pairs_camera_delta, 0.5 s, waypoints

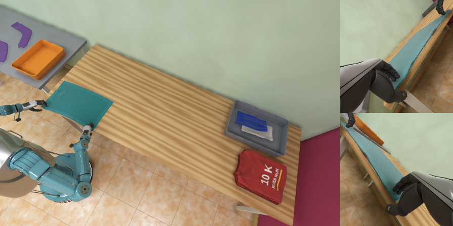R -611 134 1318, -7 8 99, 3 -100 9, 40, tips 15 18 124, 21 73 126, 4 75 125. L -1023 -43 1369, 19 20 96, -72 69 0, 40, tips 16 -20 124, 21 -74 125, 4 -75 125. Base. Camera 1296, 8 -44 -90

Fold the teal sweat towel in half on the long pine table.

R: position x=-7 y=+7 z=-4 rotation rx=+6.7 ry=+0.2 rz=+0.4 grip=-17 thumb thumb_x=+0 thumb_y=+7 thumb_z=+0 index index_x=+0 index_y=-10 index_z=+0 middle middle_x=+0 middle_y=-10 middle_z=+0 | L: position x=+1 y=+4 z=-1 rotation rx=+4.3 ry=+4.4 rz=-1.7 grip=-14 thumb thumb_x=-1 thumb_y=-6 thumb_z=+0 index index_x=+0 index_y=+9 index_z=+0 middle middle_x=+0 middle_y=+9 middle_z=+0 | base forward=+1 left=+0 turn_left=+0.0
